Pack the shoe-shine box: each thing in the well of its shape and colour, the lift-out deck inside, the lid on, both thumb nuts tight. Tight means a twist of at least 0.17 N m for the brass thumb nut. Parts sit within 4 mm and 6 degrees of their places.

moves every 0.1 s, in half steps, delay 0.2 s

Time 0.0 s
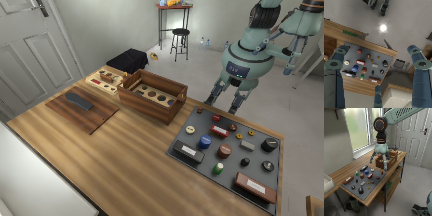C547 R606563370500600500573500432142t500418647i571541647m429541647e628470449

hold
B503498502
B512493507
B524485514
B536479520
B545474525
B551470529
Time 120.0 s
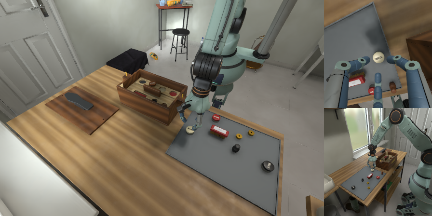C547 R533621343496600491488508599046t500470647i528516647m472516647e560493400

R500516500498502501500t500497500i501501500m499500500
R500534500
R503544500
R502546499
R500540500
R498530501
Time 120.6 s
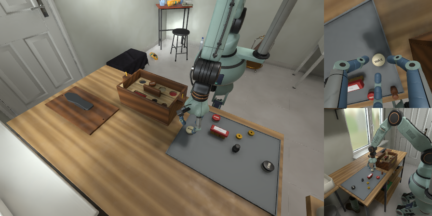C547 R533628343495599491489509599049t500467647i528517647m472516647e559498396

R500516500
R500506500
hold
hold
hold
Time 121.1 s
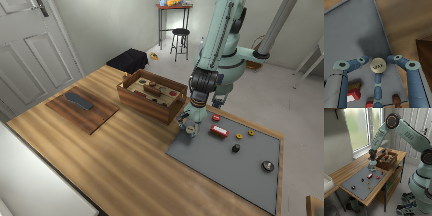C547 R533633343495599490489509599049t500467647i528517647m472516647e558500395

Rt500506500i495497500m505498500
hold
Rt500506500i495497500m505498500
Rt500506500i495497500m504497500
Ri495497500m504497500
Rt500504499i496497499m503498499
Rt500506497i492495496m507496497
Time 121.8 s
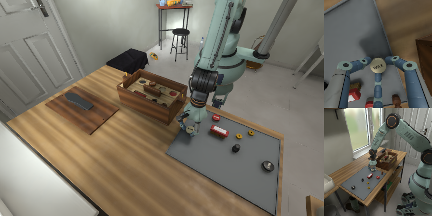C547 R533633343495599490489509599036t500475647i523513647m477513647e558500395

Rt500507496m508495496
Rt500506497
Rt500507497i491495496m508495496
Ri491494496
Rt500506498i492495497m508496497
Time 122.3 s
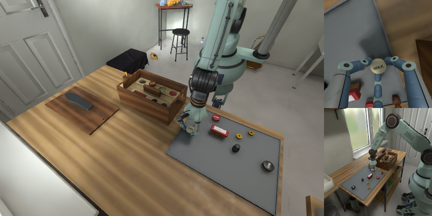C547 R533633343495599490489509599033t500476646i522513646m478512646e558500395

hold
R500486500
R500462500
R500434500
R500410500
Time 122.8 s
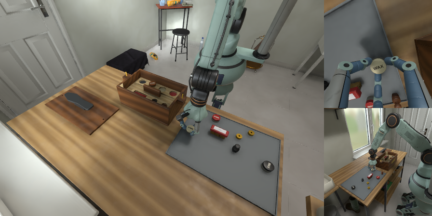C547 R533630343495599490489509599033t500476646i522513646m478512646e559498396

R498396504500502500500t500507498i491494496
R494390511500504500500i490494496m509495497
R482402531502510499500t500508497i489493495m510495496
R468420555502518499500t500509496i488493494m512494495
R457446575502526499500
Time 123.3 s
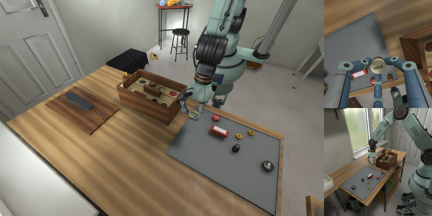C547 R531603347495599490493509599033t500476646i522513646m479512646e564483411

R449472590502532499500i488493495
R446490596502534499500
R446496596501534502500
R444498597501536502500
R445500598503536500500
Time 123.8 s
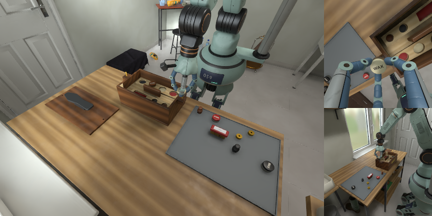C547 R518595370493599492522510597032t500477646i521513646m479513646e564475425

R447508594501532502500
R449526590501530502500
R459548571501526502500
R471568549501518502500
R486572526501510502500
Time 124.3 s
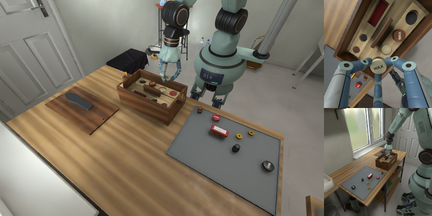C547 R505600395491599494549510587032t500477646i521513646m479513646e559474431

R494560511
R500536503
R500516500
hold
hold
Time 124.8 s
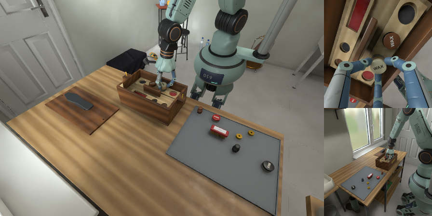C547 R502613398490599495553510584032t500477646i521513646m479513646e551480427

R500500500
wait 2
R500502500
R499504496
R499508496502500499500
R497508497
R499508498
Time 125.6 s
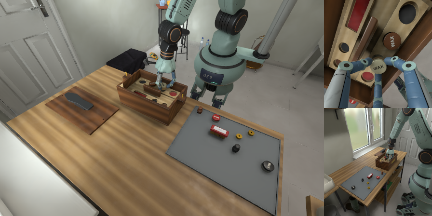C547 R502614398490599495553509584032t500477646i521513646m479513646e550480426

R500510500
R500508500
hold
hold
Rt500495500i504502500m497502500
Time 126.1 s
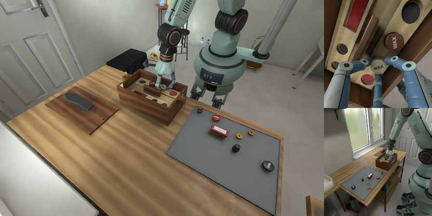C547 R502616397491599496553509585032t500477646i522513646m479513646e549481425

Rt500496499i503502499m497502499
hold
Rt500496499i503503499m497502499
Rt500494500i503502501m495503501
Rt500493501i502501501m496502501
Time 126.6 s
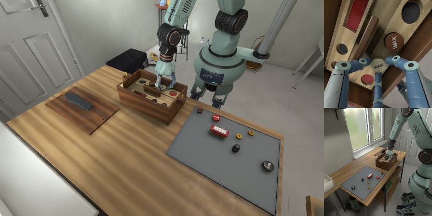C547 R502616398491599495553509585039t500474645i525515645m476514645e549481425

Rt500493502
Rt500496502m497502501
Rt500499502m496503501
Rt500501502m496504501
Rt500501502m496504501
Rm498504501
R502500499m499502501
R502480499500498497500
R506454498502496499500t500498498m502498500
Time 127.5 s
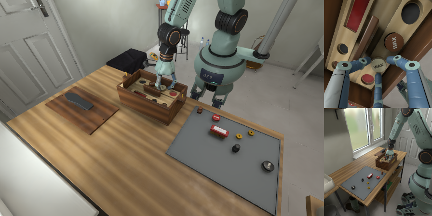C547 R502616397490599495553509584045t500473647i527516646m472518646e549481425

R522432489502488499500t500498498
R540428478502480499500t500498499m501497499
R530454482502484499500t500499501i501500500m500499500
hold
hold
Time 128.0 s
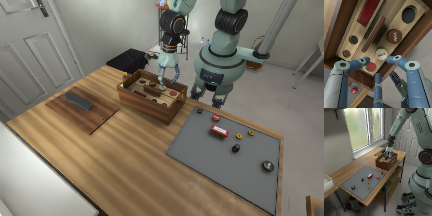C547 R508602394492600495544508590045t500470646i527516646m473516646e560474431

hold
R501500502
hold
R505500496500496500500t500497500i501501500m499500500
R522500486500488500500
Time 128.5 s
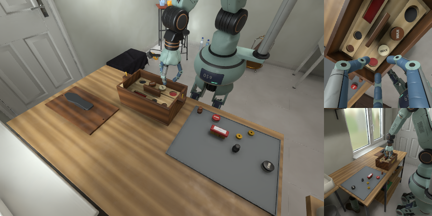C547 R508602394492600495543507590046t500470647i528516646m472516646e560474431

R543500476502478499500
R559500467500470497500
R566500463500466497500
R569500463500464497500
R570500462499464496500
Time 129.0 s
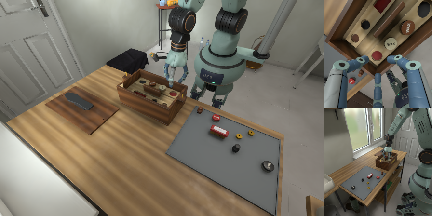C547 R518602388494600495526507596050t500467647i529517646m471516646e564473429

R568500462499464496500
R568500462499464496500
R568500462499464496500
R568500462499464496500
R570500462497464497500
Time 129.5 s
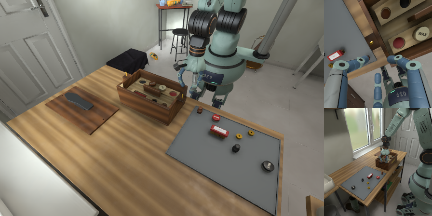C547 R537602378499600494493506600050t500467647i529517646m471516646e570472427

R570502462497464497500
R568504462497464497500
R566512463497464497500
R565526465497466497500
R559544467497470497500
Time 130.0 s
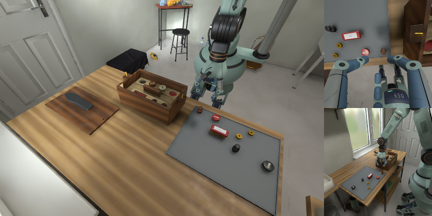C547 R555602367503600493460508591050t500467647i529517646m471516646e574473423

R541562474497478497500
R525570483497486497500
R510558494
R504540499
R501520502
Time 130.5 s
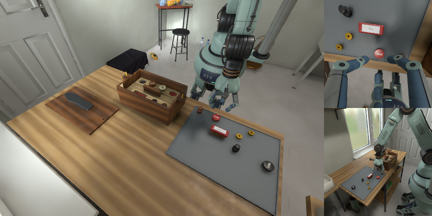C547 R567617361506600492441510580050t500467647i529517646m471516646e573481409

hold
hold
hold
hold
R497516500
R494534500498500501500
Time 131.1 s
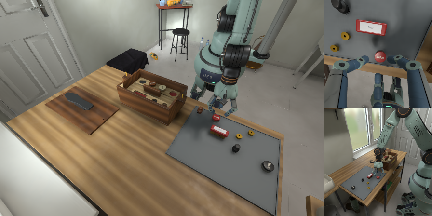C547 R567621361506599492442510580050t500467647i529517646m471516646e573482408

R496546501
R498546501
R500540500
R499530498
R500518500
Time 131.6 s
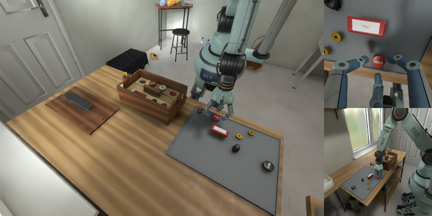C547 R567630361506599491442510580050t500467647i529517646m471516646e570489400

hold
hold
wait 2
Rt500505500i491495500m509495500
hold
Rt500505500i496498500m504498500
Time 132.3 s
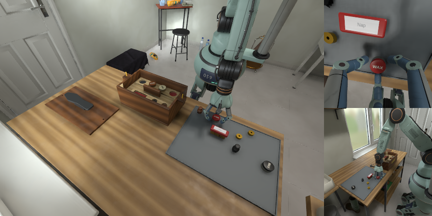C547 R567633361506599491441510580049t500467647i528517646m471516646e570491399

Rt500505500i496498500m504498500
Rt500505500i500499500m501500500
Rt500502499i497498499m504498499
Rt500505497i492495496m508495496
Rt500509496i487492494m512492494
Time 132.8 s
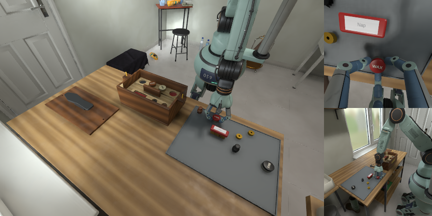C547 R567633361506599491441510580035t500474647i522513647m478513647e570491399

Rm512493494
hold
Ri489494495
Rm511494495
hold
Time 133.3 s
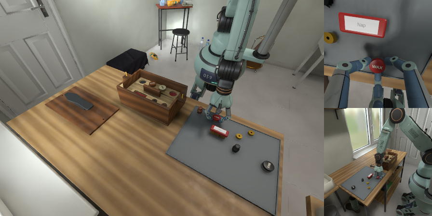C547 R567633361506599491441510580033t500474646i521512646m480512646e570491399

R500488500
R498466501500498500500
R491442505500494500500
R480424510500490500500
R463418519500484500500
R446426529503474500500
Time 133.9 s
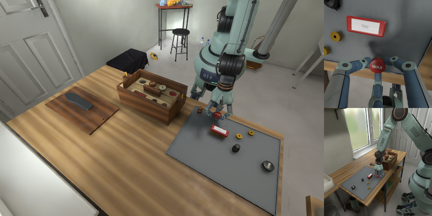C547 R565624362506599491439511578033t500474646i521512646m480512646e571483407

R435444535503468500500
R431460537501464502500
R430470535501464502500
R428472536501464502500
R428472536501464502500
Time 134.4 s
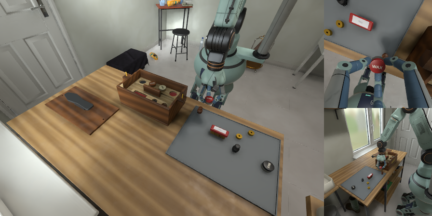C547 R550608370508599493420510559033t500474646i521512646m480512646e568476421

R430474538502464499500
R430474538502466499500i488494495m510493496
R430474538501466502500
R430484538501464502500
R433504535502464499500
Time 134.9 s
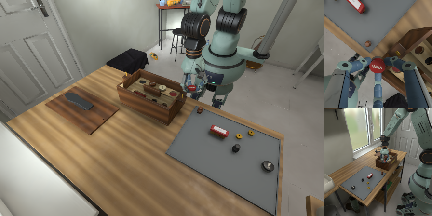C547 R530601381510599496405511530033t500474646i520512646m479512646e563474427

R441528530502470499500
R458554521500480500500
R478562511500488500500
R493552504m512494495
R498532501
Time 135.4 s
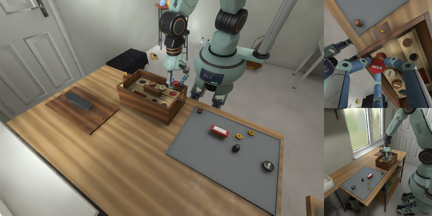C547 R516607389512599499401512504033t500474646i520512646m479511646e553480424

R500516500500500503500
R500504500
hold
hold
hold
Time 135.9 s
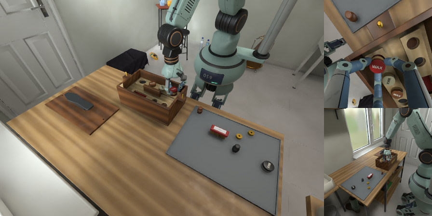C547 R515613389511599499401511503033t500474646i520512646m479512646e551482422

R500502500
R500506500
R500508500500502500500
R500508500
R500508500
R500510500
R500508500
